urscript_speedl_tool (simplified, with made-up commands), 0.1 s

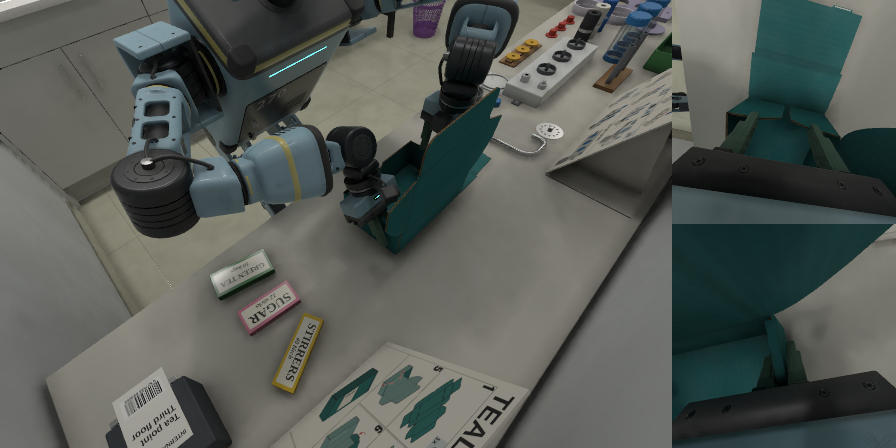R 74 565 369, 33 88 -36, -72 -2 -70, 9. L 208 512 562, -5 100 -1, 70 3 -72, 69. Base. Camera 595, -4 81 58, 100 5 0

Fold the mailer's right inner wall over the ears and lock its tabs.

right: speedl(in_tool([-0.007, -0.011, 0.005, 0.00, 0.00, 0.00]), a=5)
right: rq_move(235)
left: speedl(in_tool([0.000, 0.000, 0.000, 0.00, 0.00, 0.00]), a=5)
left: rq_move(90)
set_base([0.000, 0.000, 0.00])
